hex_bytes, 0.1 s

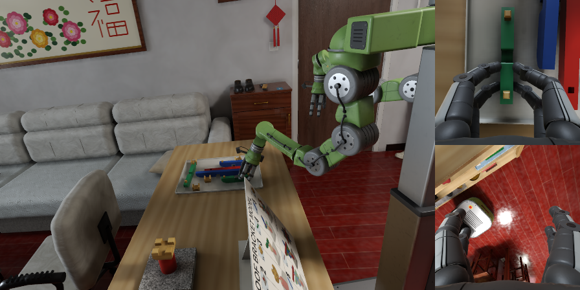R 477 456 1355, -4 100 1, 50 2 87, 126, tips 18 -74 147, 18 74 147, -18 74 147, -18 -74 147. L 51 676 1129, -44 90 2, 4 0 100, 15, tips 18 14 147, 18 -17 147, -18 -16 146, -18 14 146. Base. Camera 705, -5 40 91, 99 12 0

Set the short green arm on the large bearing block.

8008008008008008000008008008008008008008008008008008008008837A97A88278277B7FFE800800800800800800800800800800800800800800800
